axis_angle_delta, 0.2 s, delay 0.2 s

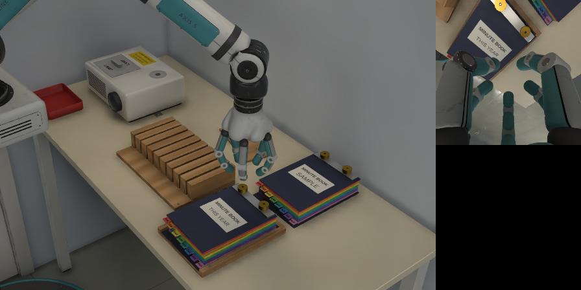R 440 -462 960, 0 -1 -100, -26 -97 1, 49, tips 0 -33 146, 31 -10 147, 19 27 146, -19 26 147, -31 -10 147. Base. Camera -312 -1234 1756, 54 62 -57, 76 -65 1

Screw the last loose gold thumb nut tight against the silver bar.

done
